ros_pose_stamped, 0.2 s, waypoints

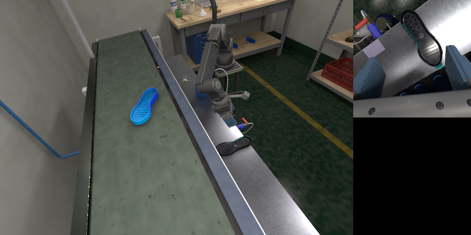R 243 521 205, -40 19 -90, 42 91 1, 87. Camera 566 1029 802, -11 -71 -70, -95 29 -14
pose: {position: {x: 0.2427, y: 0.5209, z: 0.2054}, orientation: {x: -0.205, y: -0.952, z: -0.055, w: 0.220}}
gripper: {position: 0.0866}

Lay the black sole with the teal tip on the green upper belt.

pose: {position: {x: 0.2267, y: 0.5287, z: 0.1652}, orientation: {x: -0.132, y: -0.964, z: -0.032, w: 0.227}}
